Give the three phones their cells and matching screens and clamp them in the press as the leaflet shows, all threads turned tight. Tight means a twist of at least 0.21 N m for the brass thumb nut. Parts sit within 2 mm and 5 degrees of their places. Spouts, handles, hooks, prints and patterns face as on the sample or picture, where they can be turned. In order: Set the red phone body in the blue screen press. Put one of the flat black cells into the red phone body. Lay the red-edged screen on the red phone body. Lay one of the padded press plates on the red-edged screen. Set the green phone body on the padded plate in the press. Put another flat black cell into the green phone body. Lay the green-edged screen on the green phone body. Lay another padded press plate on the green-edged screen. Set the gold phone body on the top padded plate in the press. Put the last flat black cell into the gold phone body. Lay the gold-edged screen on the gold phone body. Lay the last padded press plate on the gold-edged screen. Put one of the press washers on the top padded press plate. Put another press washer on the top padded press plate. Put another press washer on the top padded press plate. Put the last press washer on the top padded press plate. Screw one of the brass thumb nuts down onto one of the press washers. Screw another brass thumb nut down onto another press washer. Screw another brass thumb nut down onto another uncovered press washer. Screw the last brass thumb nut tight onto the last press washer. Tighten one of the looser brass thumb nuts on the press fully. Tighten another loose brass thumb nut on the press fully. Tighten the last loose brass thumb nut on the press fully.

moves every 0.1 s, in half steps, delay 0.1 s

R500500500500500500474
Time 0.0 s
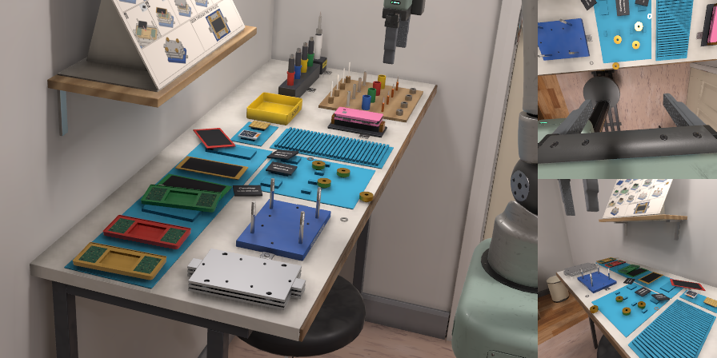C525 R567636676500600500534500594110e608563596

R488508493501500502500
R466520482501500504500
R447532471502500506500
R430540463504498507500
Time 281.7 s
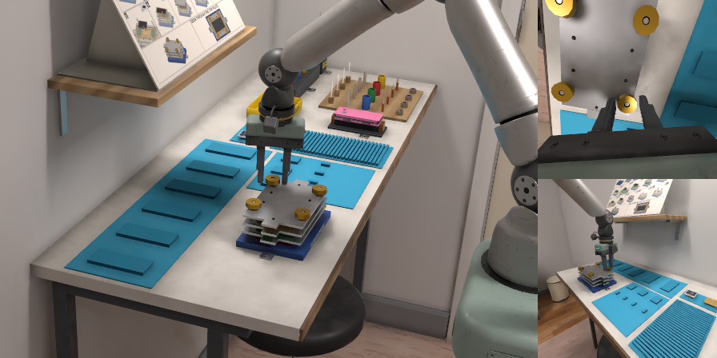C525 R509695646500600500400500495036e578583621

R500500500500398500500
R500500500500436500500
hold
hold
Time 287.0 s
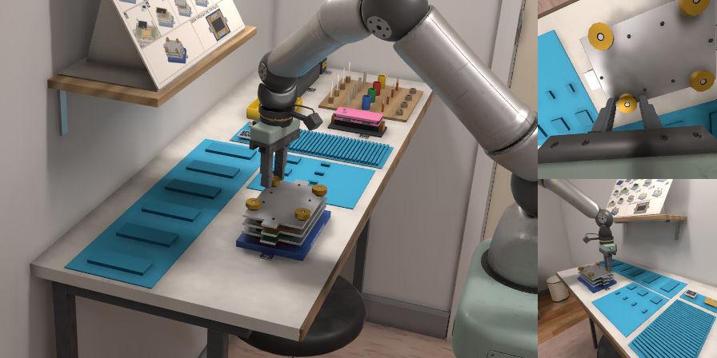C525 R509696646500600500454500411036e549588582

R500500500500388500500
R500500500500388500500
R500500500500388500500
R500500500500388500500
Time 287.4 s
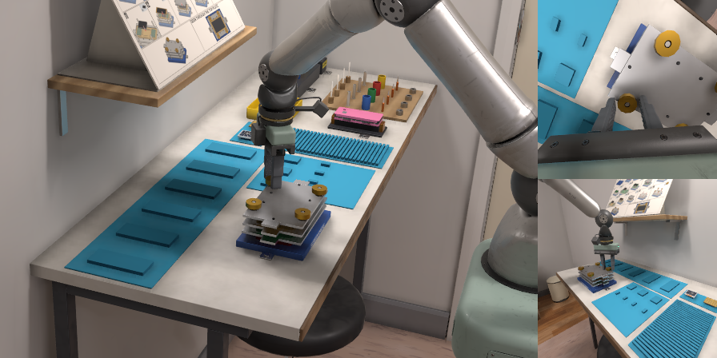C525 R509696646500600500537500407036e555584588

R500500500500388500500
R500500500500388500500
R500500500500388500500
R500500500499388498500
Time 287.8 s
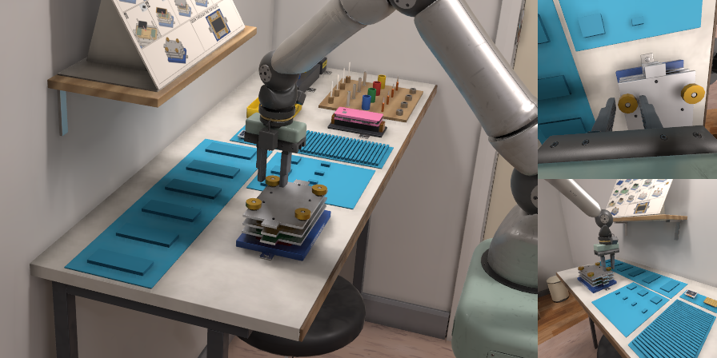C525 R509696646499600501595501468036e560582595

R500500500499388498500
R500500500500388500500
R500498500500388500500
R500500500500386500500
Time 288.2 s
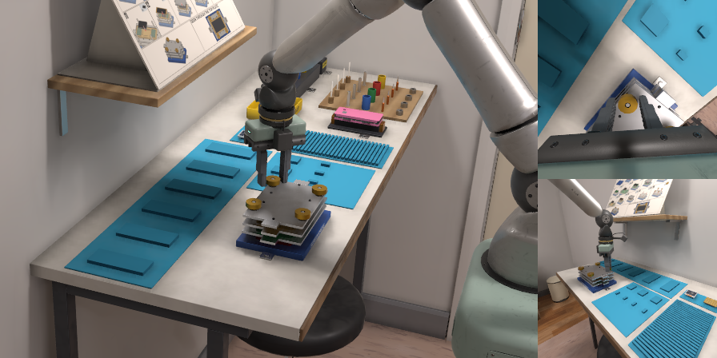C525 R509696646500600500586500551036e564581601

R500500500500386500500
R502500499500388500500
R500500500500388500500
R500500500500388500500
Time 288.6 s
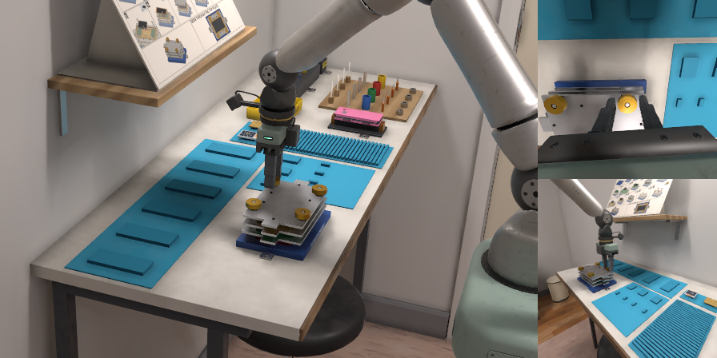C525 R509696646500600500517500599036e569581607

R500500500500388500500
R500500500500388500500
R500502500500388500500
R500500500500388500500
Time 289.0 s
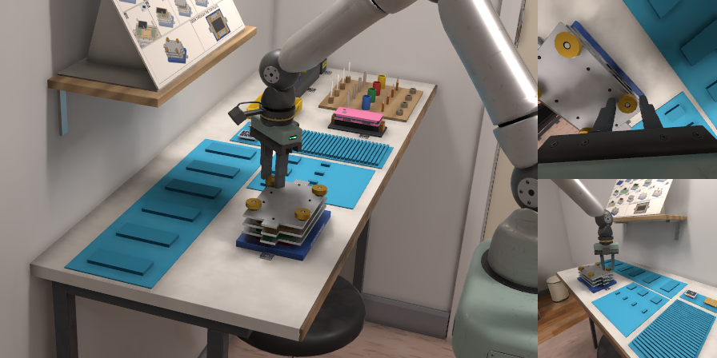C525 R509696646500600500436500577036e573581614

R500500500500388500500
R500500500500386500500
R500500500500388500500
R500500500500388500500
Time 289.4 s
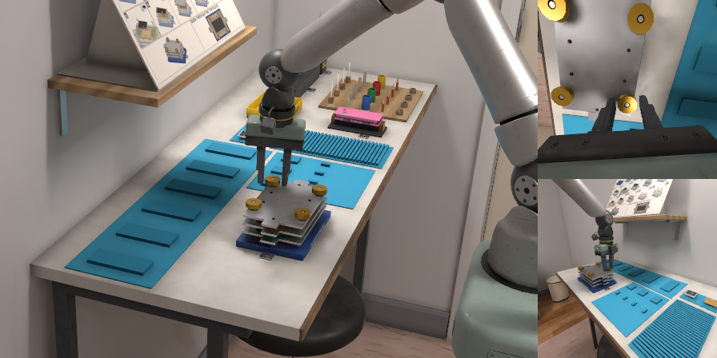C525 R509696646500600500400500501036e577583621

R500502500500388500500
R500500500500388500500
R500500500500388500500
R500500500500414500500e521518534
